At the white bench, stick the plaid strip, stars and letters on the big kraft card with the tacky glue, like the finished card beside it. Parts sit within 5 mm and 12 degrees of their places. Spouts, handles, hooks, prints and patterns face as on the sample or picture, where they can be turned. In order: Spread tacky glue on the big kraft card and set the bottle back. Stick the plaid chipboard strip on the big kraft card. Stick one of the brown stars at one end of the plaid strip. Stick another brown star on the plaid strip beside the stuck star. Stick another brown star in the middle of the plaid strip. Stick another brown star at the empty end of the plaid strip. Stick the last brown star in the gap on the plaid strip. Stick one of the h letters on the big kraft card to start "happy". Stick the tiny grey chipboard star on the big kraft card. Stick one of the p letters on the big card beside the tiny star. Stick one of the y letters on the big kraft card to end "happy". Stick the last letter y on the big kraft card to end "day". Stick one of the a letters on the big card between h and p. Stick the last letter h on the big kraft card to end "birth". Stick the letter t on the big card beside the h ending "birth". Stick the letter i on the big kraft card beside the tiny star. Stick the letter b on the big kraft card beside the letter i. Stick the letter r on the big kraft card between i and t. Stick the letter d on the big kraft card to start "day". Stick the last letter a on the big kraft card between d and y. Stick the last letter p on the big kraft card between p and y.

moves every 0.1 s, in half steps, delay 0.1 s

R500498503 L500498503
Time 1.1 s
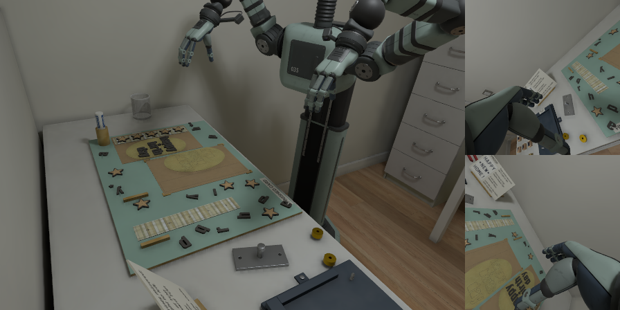C530 R477558495500600499428500431081t513490603i518589604m503590605r489590602e502493580 L552557419500600499572501569081t513510603i518411604m503411605r489410602e634513452

B504501505
B513505516
B525510531
R499504492 B535514543
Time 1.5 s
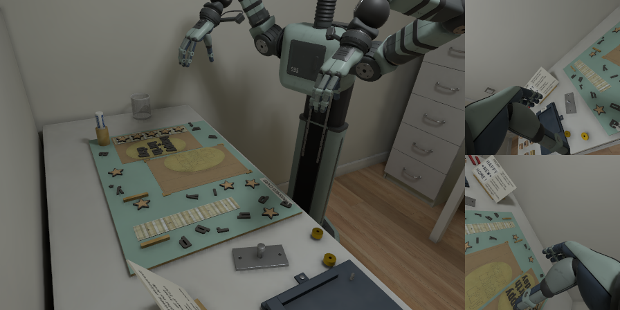C530 R478557486500600498431499427081t513490603i518589604m503590605r489590602e499493570 L557556414500600499569501573081t513510603i518411604m503411605r489410602e637513448

B542517551
B544518553
B540516549
B532513540
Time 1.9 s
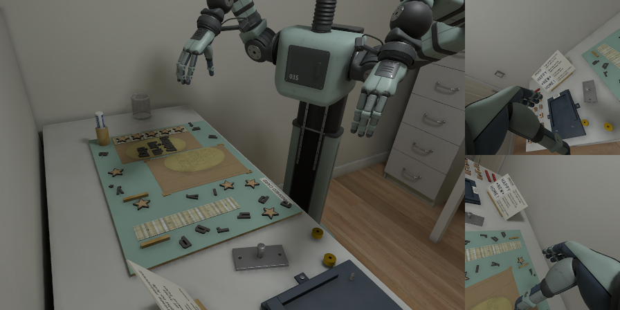C530 R483558448501600500444500417081t513490603i518589604m503590605r489590602e491493537 L572558388500600500557500582081t513510603i518411604m503411605r489410602e646513438

B521509527
B509504512
hold
hold
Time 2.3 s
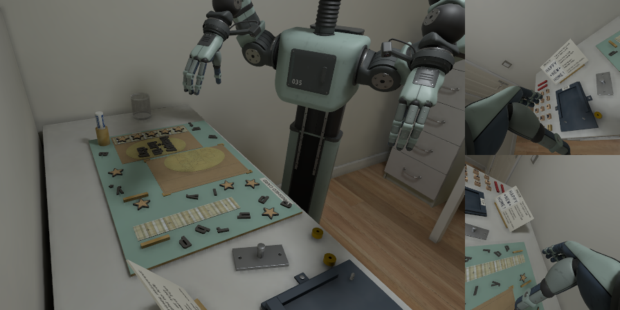C530 R487557438500600499448500415081t513490603i518589604m503590605r489590602e490493527 L579557383499600499553501585081t513510603i518411604m503411605r489410602e650513436

hold
hold
hold
hold
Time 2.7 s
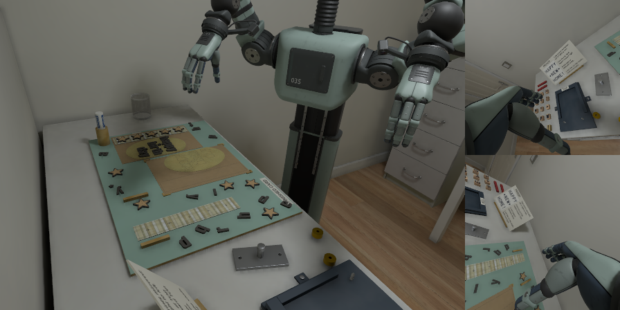C530 R486558439500600499448500415081t513490603i518589604m503590605r489590602e490493527 L578557384500600499553501585081t513510603i518411604m503411605r489410602e650513436

hold
hold
hold
R494512508t500501500i500499500m500499500r500499500
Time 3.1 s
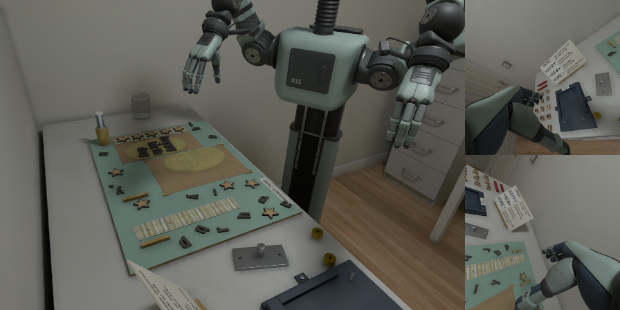C530 R487557439500600499448500415081t513490603i518589604m503590605r489590602e490493527 L578557384500600499553501585081t513510603i518411604m503411605r489410602e650513436

R488528509t500504501i500496501m500495500r500495500
R481544515t500508501i500492501m500492500r500492500
R474556521t500510501i500490501m500490500r500490500
R469570527t500511500i500489500m500489500r500490500
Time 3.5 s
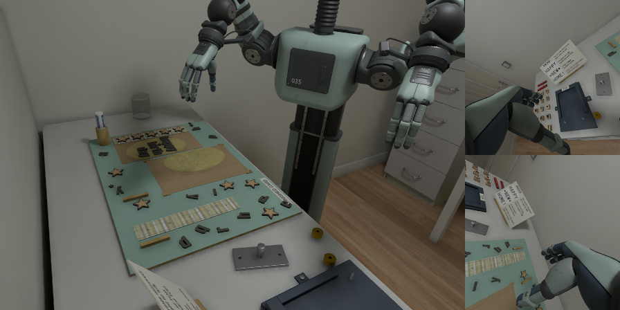C530 R483566441500600499448500415072t513497605i518581606m503582605r490582602e485496527 L578557384500600499553501585081t513510603i518411604m503411605r489410602e650513436

R464582531t500511500i500490500m500489500r500489500
R460590533500498500500t500511500i500490500m500489500r500489500
R460590533t500511500i500495500m500496500r500494500
R459586534t500501500i500500499r500499500
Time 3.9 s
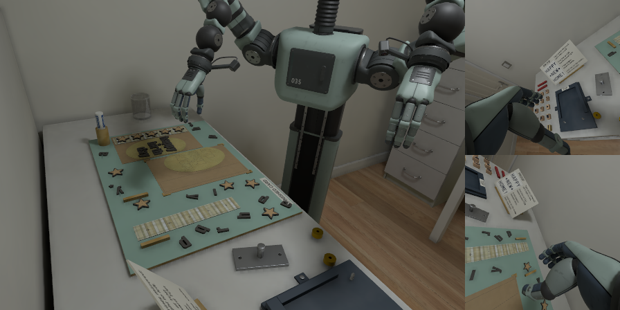C530 R474586447500600499448500414047t513510605i518569606m503570605r490569602e475504528 L578557384500600499553501585081t513510603i518411604m503411605r489410602e650513436

R457578537t500501500i500499500m500498500r500499500e452550514
R449566541t500509499i500494500m500496500r500498500
R442552546500498500500t502525495i500485499m500492499
R434534550t500501500i500499500m500499500
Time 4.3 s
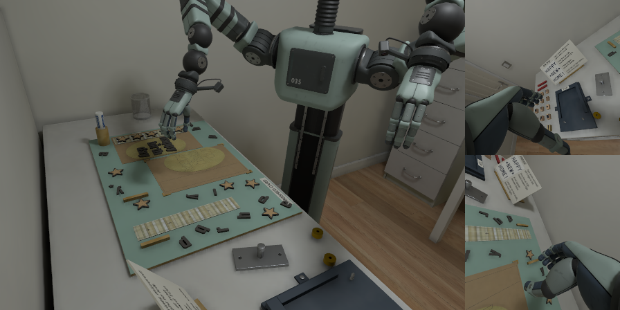C530 R463601456500600500449500414032t513520604i518563605m503566605r490568602e466514535 L578557384500600499553501585081t513510603i518411604m503411605r489410602e650513436

R428520555t500491501
R422508559500498500500t499486502
R420502562e483546582
R419498564499498502500e489548577
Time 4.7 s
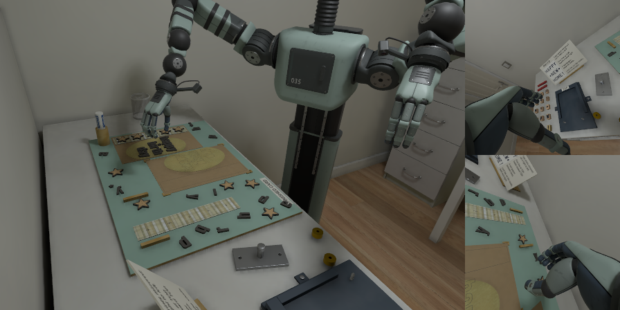C530 R446604468500600499450500414042t513513605i518566605m503567605r490568602e461524552 L578557384500600499553501585081t513510603i518411604m503411605r489410602e650513436

R416498564e496542568
R416498564500498500500e499540557
R417498563e500536546
R416496564502498501500e501534536
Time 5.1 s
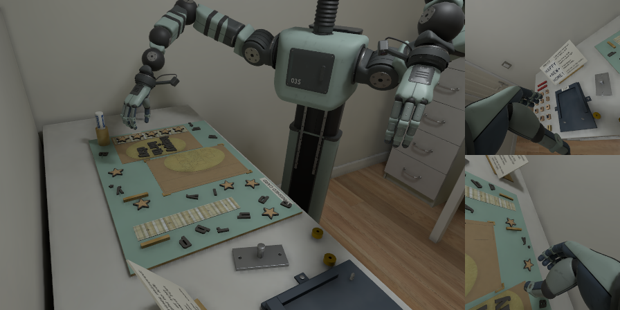C530 R429604480501600499451499413042t513512605i518567605m503567605r490568602e460531564 L578557384500600499553501585081t513510603i518411604m503411605r489410602e650513436

R419496564502498501500e502524524
R419498564
R417498563500498500500
R420496562
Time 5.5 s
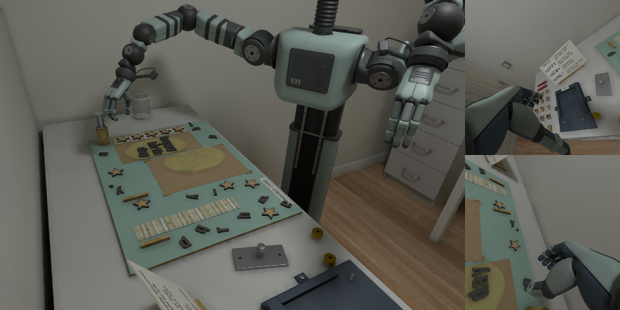C530 R411604494501600499452500412042t513512605i518567605m503567605r490568602e460537570 L578557384500600499553501585081t513510603i518411604m503411605r489410602e650513436

R422496559500498503500
R433496552500498503500
R443496545
R456498534
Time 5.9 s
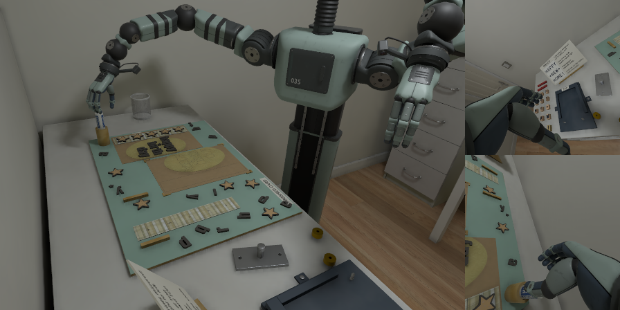C530 R392604507500600499454499411042t513512605i518567605m503567605r490568602e459537566 L578557384500600499553501585081t513510603i518411604m503411605r489410602e650513436

R470498523500498500500
R482498517
R489498512
hold
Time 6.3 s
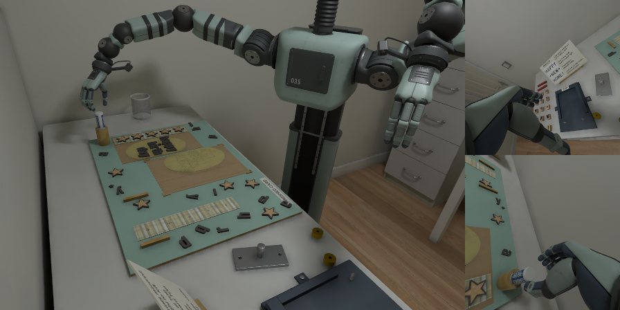C530 R387604511500600499454500411042t513512605i518567605m503567605r490568602e458537563 L578557384500600499553501585081t513510603i518411604m503411605r489410602e650513436

hold
R504496501
hold
R503500502
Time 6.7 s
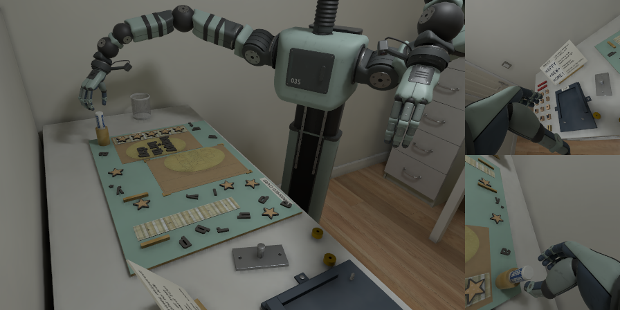C530 R387604511500600499454499411042t513512605i518567605m503567605r490568602e458537562 L578557384500600499553501585081t513510603i518411604m503411605r489410602e650513436

R504514501
R504528501
R504544501
R504554501
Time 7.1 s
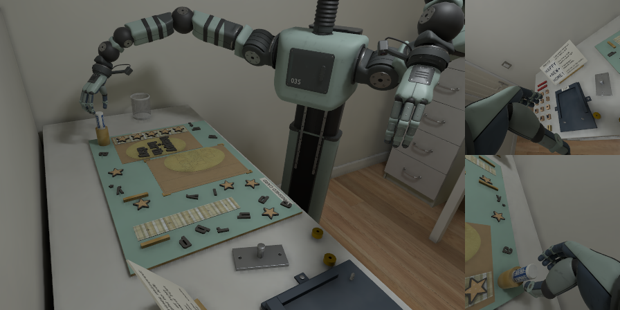C530 R387610511500600500454500411042t513512605i518567605m503567605r490568602e457540562 L578557384500600499553501585081t513510603i518411604m503411605r489410602e650513436

R504550501
R504540501
R503528502
R504516501
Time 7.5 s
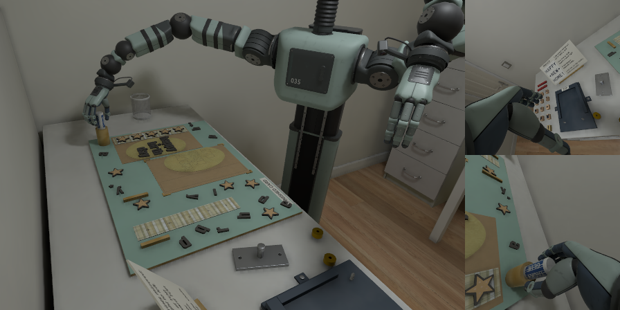C530 R387620511500600500454500411042t513512605i518567605m503567605r490568602e456543561 L578557384500600499553501585081t513510603i518411604m503411605r489410602e650513436

R504506501
hold
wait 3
R504496501
R506494502
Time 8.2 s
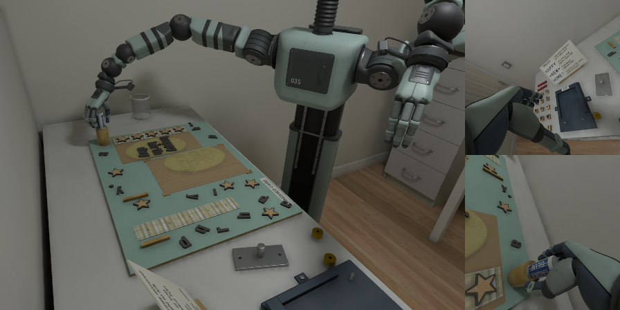C530 R387621511500600499454499411042t513512605i518567605m503567605r490568602e456544561 L578557384500600499553501585081t513510603i518411604m503411605r489410602e650513436

hold
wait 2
Rt500504500i500497500m500497500r500497500
Rt500506500i500495500m500495500r500495500
Ri500495500m500495500r500495500
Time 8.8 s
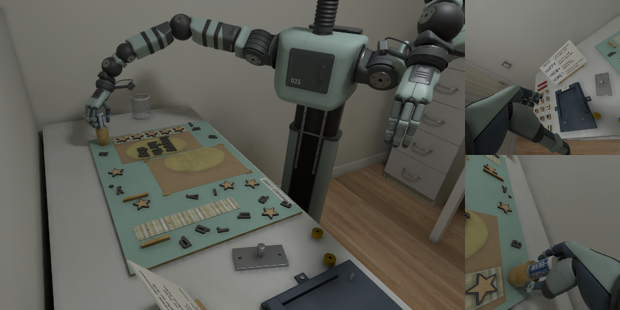C530 R387621512500600499454499411041t513512605i518566605m503567605r490567602e456544562 L578557384500600499553501585081t513510603i518411604m503411605r489410602e650513436

Rt500505500i500495500m500495500r500495500
Rt500504500i500495500m500495500r500495500
Rt500504500i500495500m500495500r500495500
Rt500504500i500495500m500495500r500495500
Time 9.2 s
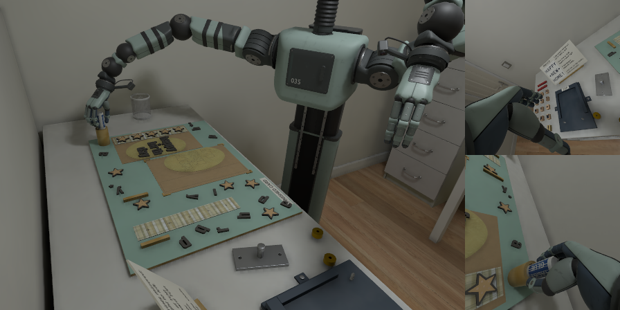C530 R387621512500600499454499411028t513519605i518559605m503559605r490560602e456544562 L578557384500600499553501585081t513510603i518411604m503411605r489410602e650513436

Rt500505500i500500499m500495500r500495500
Rt500505500i500501500m500500499r500495500
Rt500502499i500497499m500499499r500495500
Rt500507498i500493499m500497499
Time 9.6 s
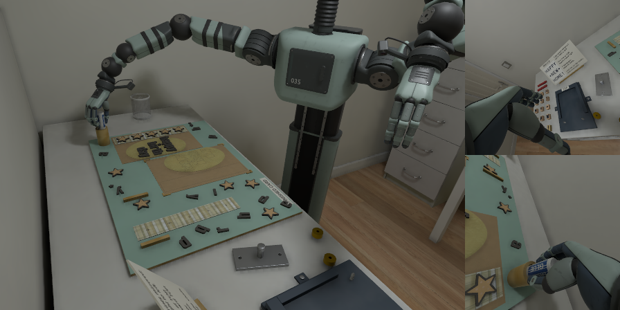C530 R387621511500600499454499411023t513523605i518559605m503558605r490554602e456544562 L578557384500600499553501585081t513510603i518411604m503411605r489410602e650513436

Rt501511496i500490498m500494498
R504492501
R503476502t500508498i499494499m500496499
R503458502
